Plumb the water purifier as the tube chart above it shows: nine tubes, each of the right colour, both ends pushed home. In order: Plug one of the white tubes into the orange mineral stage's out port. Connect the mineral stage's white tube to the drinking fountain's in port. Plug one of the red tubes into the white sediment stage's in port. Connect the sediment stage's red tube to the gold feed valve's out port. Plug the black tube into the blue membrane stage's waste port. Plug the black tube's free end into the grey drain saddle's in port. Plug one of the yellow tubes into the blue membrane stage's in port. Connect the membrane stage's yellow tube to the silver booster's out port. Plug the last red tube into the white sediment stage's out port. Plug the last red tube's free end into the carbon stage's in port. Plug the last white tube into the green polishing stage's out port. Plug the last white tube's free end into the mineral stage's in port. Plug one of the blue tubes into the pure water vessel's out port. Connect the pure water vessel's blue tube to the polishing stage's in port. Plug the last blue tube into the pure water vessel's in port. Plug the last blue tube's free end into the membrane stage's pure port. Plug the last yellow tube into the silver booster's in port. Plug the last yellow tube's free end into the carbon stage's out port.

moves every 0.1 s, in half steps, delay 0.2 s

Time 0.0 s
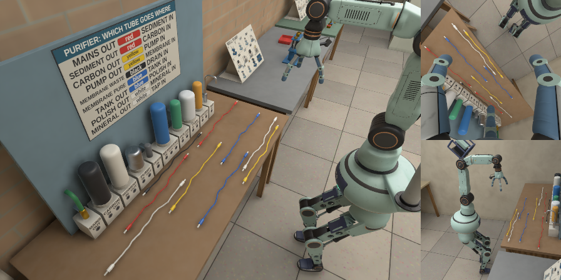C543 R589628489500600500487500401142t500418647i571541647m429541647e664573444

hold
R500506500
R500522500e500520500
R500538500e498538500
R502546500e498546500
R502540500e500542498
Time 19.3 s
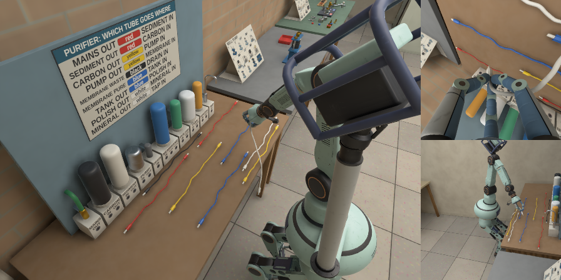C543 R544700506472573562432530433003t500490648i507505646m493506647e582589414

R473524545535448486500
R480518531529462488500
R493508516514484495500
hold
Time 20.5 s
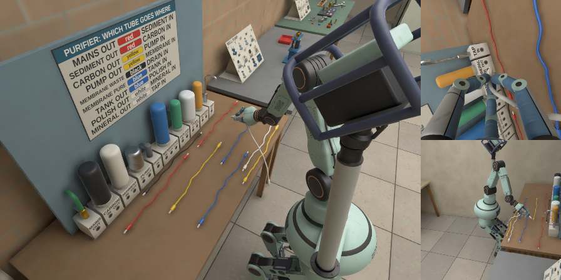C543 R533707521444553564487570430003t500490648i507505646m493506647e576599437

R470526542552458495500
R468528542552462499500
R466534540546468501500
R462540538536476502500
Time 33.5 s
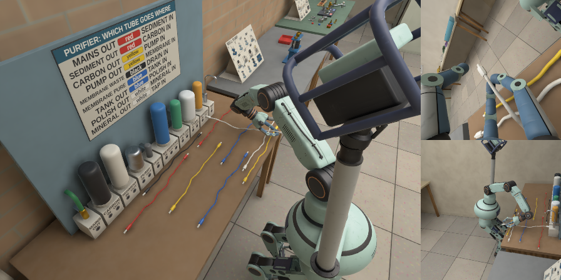C543 R587727513582547467457588518029t500448646i507503646m494504646e560643470

R508500496
R510500495
R510502495
hold
hold
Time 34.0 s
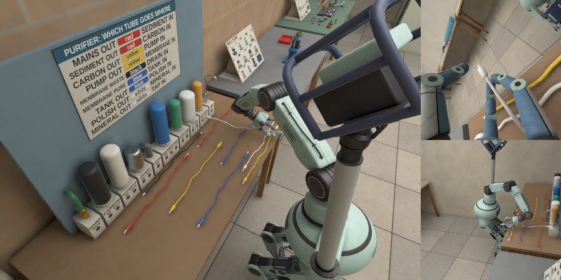C543 R589727512582547467457588518029t500448646i507503646m494504646e561642470

hold
Rt500518500i497499498m503498498
Rt500513504
Rt500512504i497499498
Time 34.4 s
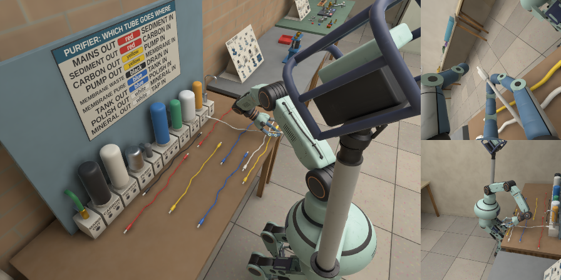C543 R589727512582547467457588518028t500449646i507503646m494504646e561642470

Rt500513502m502499499
Rt500518499
Rt500520498
Rt500520496
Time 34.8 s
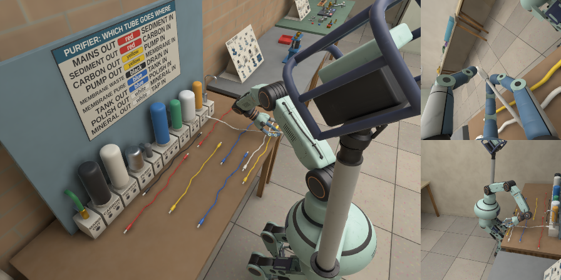C543 R589727512582547467457588518016t500465650i506503645m494503645e561642470

Rt500520495m503499499
Rt500522492i495497497m505497497
Rt500523489i493494495m507493494
Rt500525486i491490493m508488492
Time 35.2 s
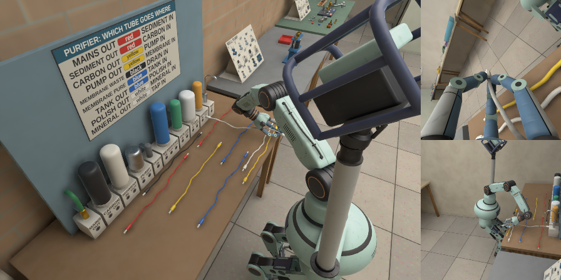C543 R589727512582547467457588518004t500487648i506506646m494506646e561642470

Rt500526483i489485490m509483490
R500498500500500502500t500528481i490481489m509479489
R496492504500492508500
R492486508499482514500
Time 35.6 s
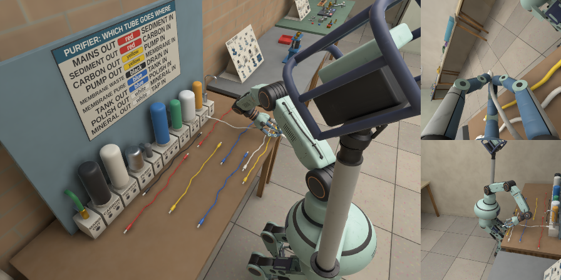C543 R589727512582547467457588518003t500490648i506507646m494508646e561642470

R485474513499468524500
R479462519498454534500
R473452522498440540500
R471450524500434542500
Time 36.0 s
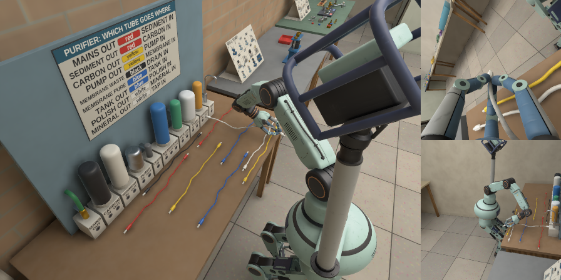C543 R587724515579558481442581508003t500490648i506507646m493507646e562628462

R470450526500430538500
R472452526502428532500
R470456528503424526500
R468462528505424522500
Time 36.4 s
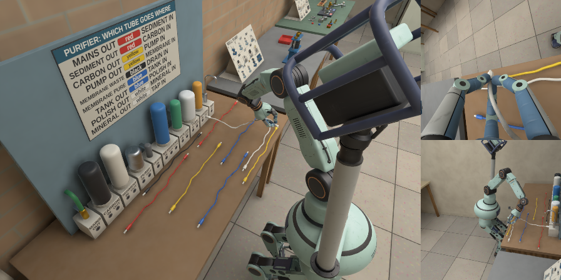C543 R581715520563577512427564478003t500490648i506507646m493507646e566612450

R464472530509426519500
R460478532511428515500
R456484534515432513500
R456488536517438513500
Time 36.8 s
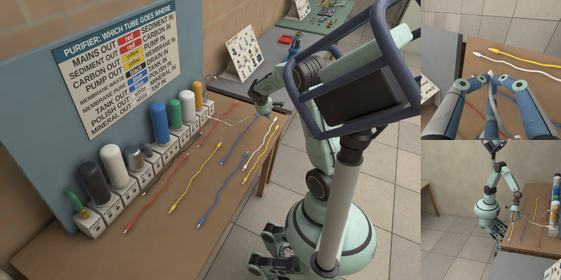C543 R573707527533584543441554440003t500490648i506507646m493507646e574600436

R456488538521446515500
R456490536523452519500
R454494533521454519500
R456498534523454517500
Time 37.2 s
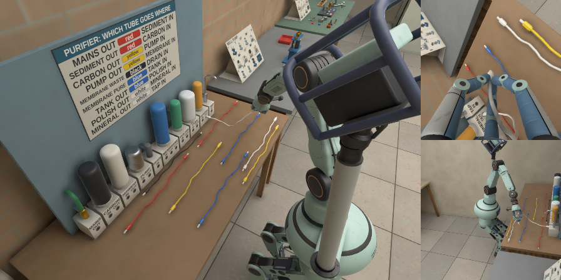C543 R562703536501579562468559426003t500490648i505507646m493507646e578597433

R454508531525452513500
R452518525528450510500
R451528521530446506500
R451534519534446504500
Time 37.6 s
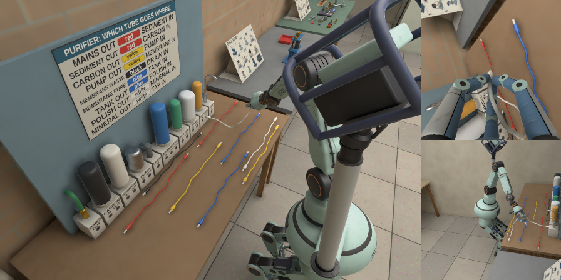C543 R550703543465564568490570429003t500490648i506507646m493507646e579601441

R451538519538444504500
R451540519544446506500
R451542519546450509500
R451544521546456509500
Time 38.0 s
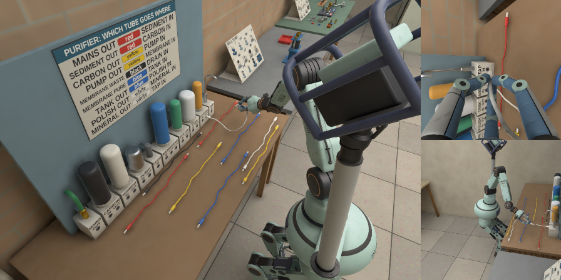C543 R539708546440548564511584447003t500490648i505507646m493507646e579609452

R449548523539466510500
R451552525528478510500
R454554525516488505500
R459550524508496502500
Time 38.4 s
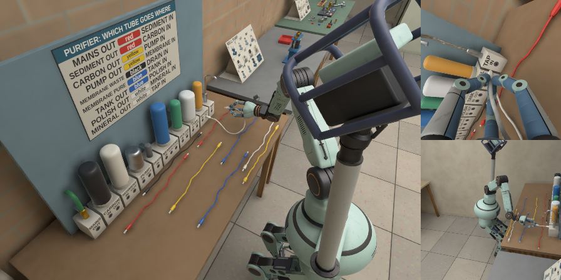C543 R526717551417523551517597484003t500490648i505507646m493507646e578632471

R471538518
R481526511
R492514506
hold
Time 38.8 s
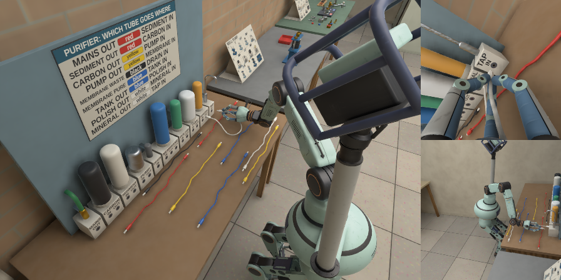C543 R518726555415519549516598491003t500490648i505507646m493507646e574642475

hold
hold
R496504506502500502500
R489508509502500504500
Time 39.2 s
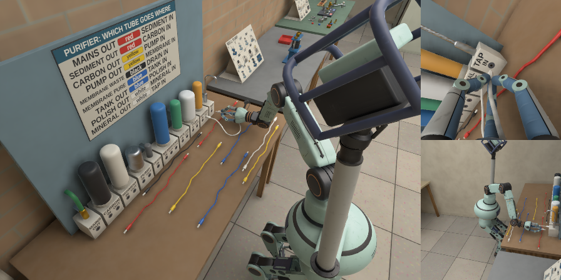C543 R518727555415519549516598491003t500490648i505507646m493507646e574643476

R487510509504500506500
R490510507504502506500
R494506506
hold
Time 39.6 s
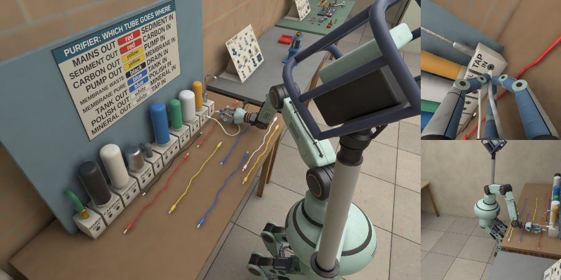C543 R515729557415514550512599493003t500490648i505507646m493507646e573647477

hold
R496498506
R493496510
R494498508
